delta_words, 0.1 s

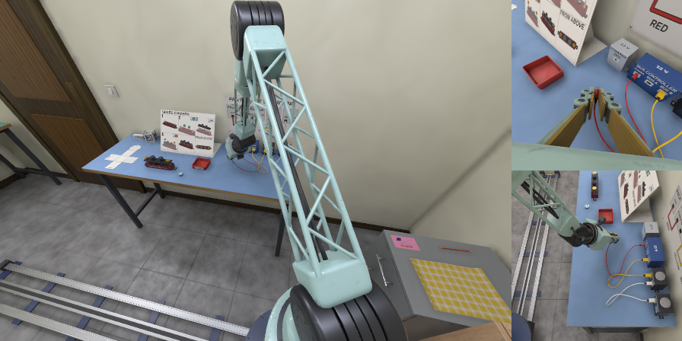R -162 715 972, -32 74 59, 89 1 46, 10. Base. Camera 789, 0 65 76, 100 0 0

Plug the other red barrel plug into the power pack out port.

R left 8 down 1 away 17 tipaway 1 cw 8 tipright 1 close 10 B500500500
